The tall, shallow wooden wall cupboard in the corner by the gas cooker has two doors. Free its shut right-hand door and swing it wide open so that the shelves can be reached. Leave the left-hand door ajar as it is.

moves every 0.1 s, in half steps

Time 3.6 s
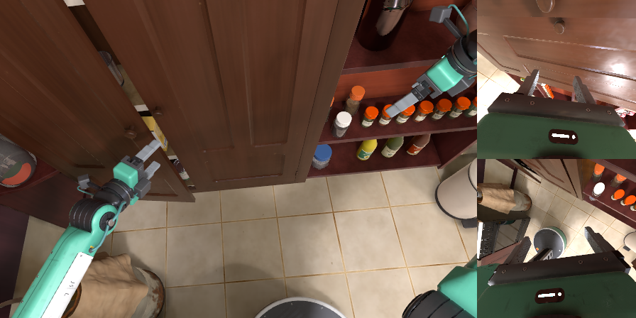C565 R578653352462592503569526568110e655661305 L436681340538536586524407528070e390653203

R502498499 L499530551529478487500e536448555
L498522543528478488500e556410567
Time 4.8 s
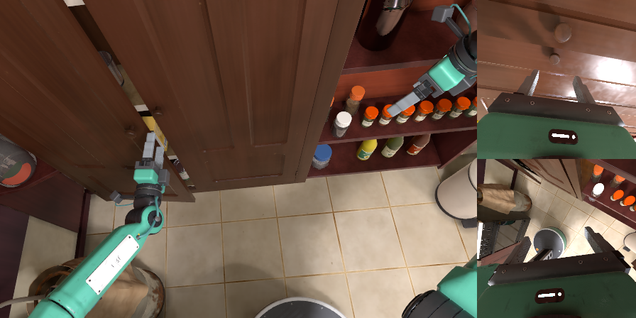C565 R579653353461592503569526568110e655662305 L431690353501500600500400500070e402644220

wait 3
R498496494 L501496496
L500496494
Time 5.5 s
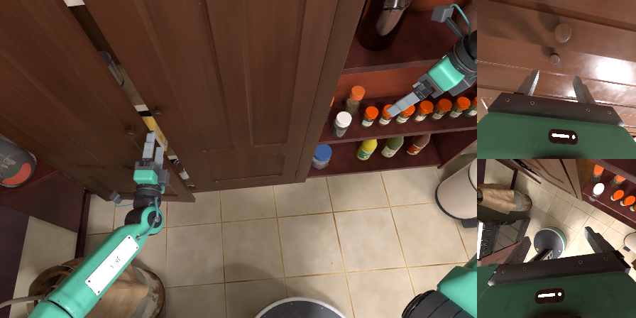C565 R578653352461592503569526568110e655661305 L431690352502500600500400500070e402643220

hold
hold
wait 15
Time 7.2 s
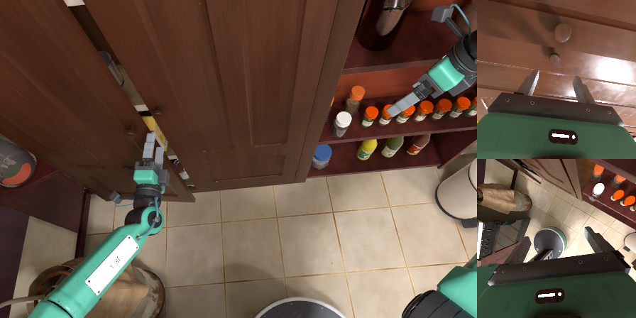C565 R578653352461592503569526568110e655661305 L431690352502500600500400500070e402643220

L498498511500500500485
L497500529
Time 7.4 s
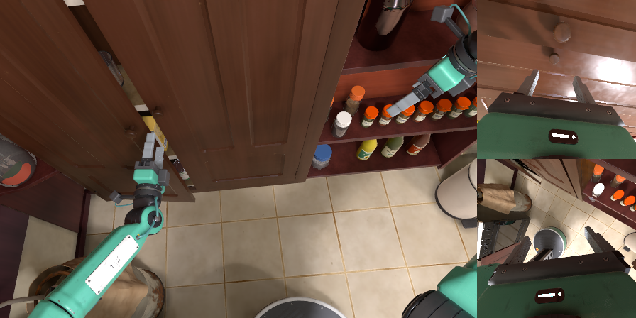C565 R578653352461592503569526568110e655661305 L431689353502500600500400500064e403644221

L498502547
L496504561
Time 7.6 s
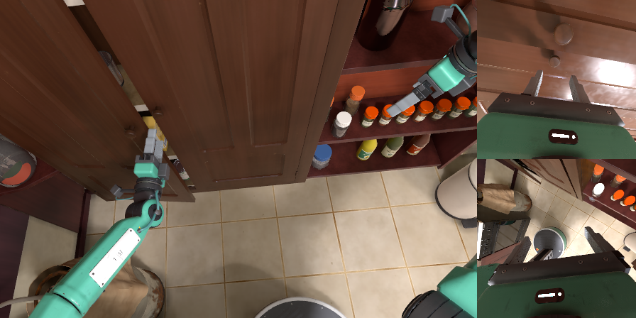C565 R578653352461592503569526568110e655661305 L431690358502500600500400500055e405646224

L496504565
L496504561
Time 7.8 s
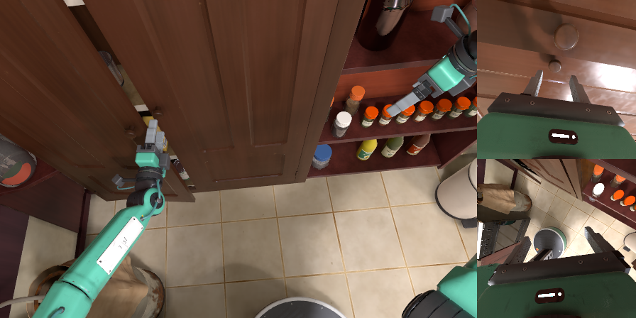C565 R578653352461592503569526568110e655661305 L431690364502500600500400500055e408649229

L495502553
L496502544
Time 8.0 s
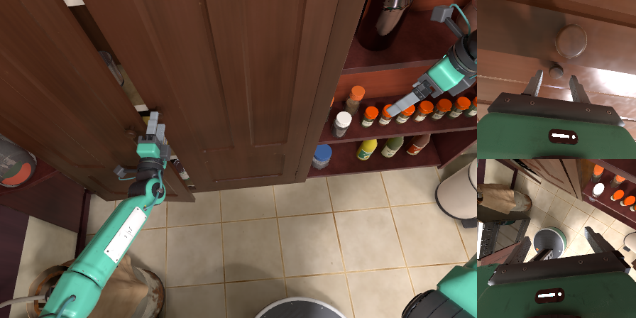C565 R578653352461592503569526568110e655661305 L430691372502500600500400500055e411653233

L497502533
L498498524
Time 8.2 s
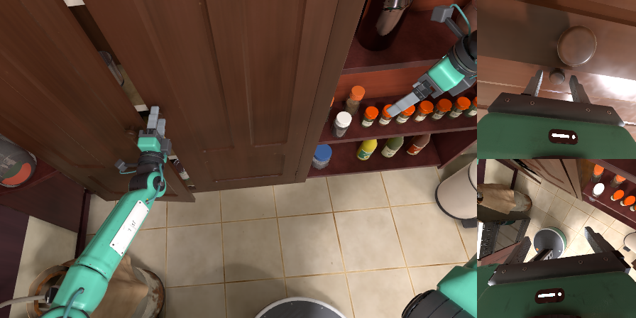C565 R578653352461592503569526568110e655661305 L430692375502500600500400500055e413655235

L500496511
hold
